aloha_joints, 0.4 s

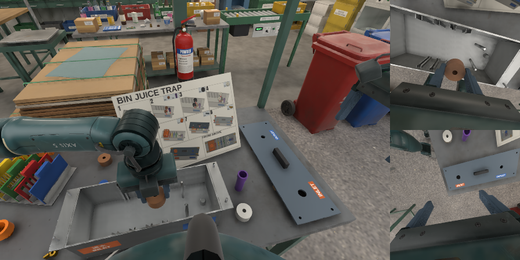R joints 105 73 -86 115 -78 105 -61, 380 -332 317, 0 0 -100, 97 25 0, 110. L joints 74 38 -84 130 -102 95 -74, 312 105 160, -1 1 -100, 27 -96 -1, 43. Torso joints 491. Base. Camera 112 3 573, 72 2 -69, 3 -100 0
[1.295, 0.658, -1.472, 2.263, -1.778, 1.664, -1.287, 0.39, 1.836, 1.266, -1.508, 2.005, -1.365, 1.824, -1.059, 1.00, 0.491, 0.000, 0.000, 0.000]

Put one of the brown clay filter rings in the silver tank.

[1.259, 0.406, -1.524, 2.087, -1.855, 1.646, -1.211, 0.30, 1.836, 1.265, -1.508, 2.005, -1.364, 1.824, -1.057, 1.00, 0.491, 0.000, 0.000, 0.000]
